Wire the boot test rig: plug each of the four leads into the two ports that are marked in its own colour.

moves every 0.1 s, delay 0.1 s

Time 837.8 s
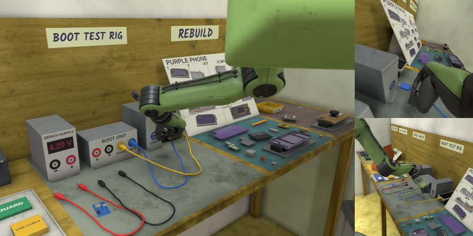C519 R492597472478592532576496565000t518536606i520551608m507544566r490542559e551534419

hold
R500501500
hold
hold
R498500501499501499500
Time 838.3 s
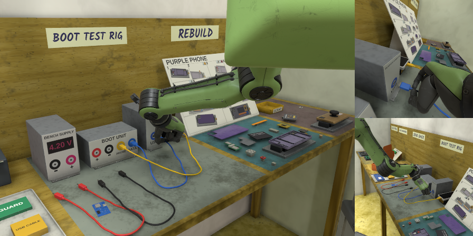C519 R491600473477592531576498564000t518536606i520551608m507544566r490542559e549535418

R497500502499502498500
R497500502
R498500502
R498500502
R498499502
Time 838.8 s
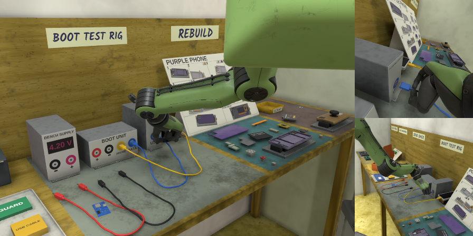C519 R490600474479593530578497563000t518536606i520551608m507544566r490542559e546535417

hold
hold
R500500500
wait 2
R500500500
R500501501
hold
R499500501500500500500
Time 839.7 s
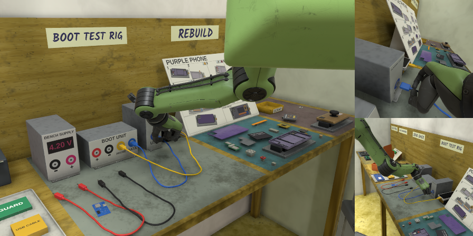C519 R490600475479593530578497563000t518536606i520551608m507544566r490542559e546535418

R498500502
R497500502
R495499504
R493498505t500504498
R494499505500500500500i500496498
